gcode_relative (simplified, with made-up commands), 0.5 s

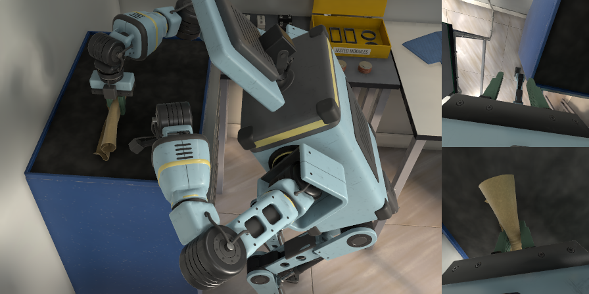R 568 -29 1026, 0 0 -100, -100 0 0, 19. L 367 237 1052, 5 1 -100, 1 -100 -1, 50. Base. Camera 221 958 1961, 3 -68 -73, -100 -7 3

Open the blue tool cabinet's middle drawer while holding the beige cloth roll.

T1 G91 G1 X-24.9 Y0.2 Z64.6 A0.0 B0.0 C0.0 S10.0
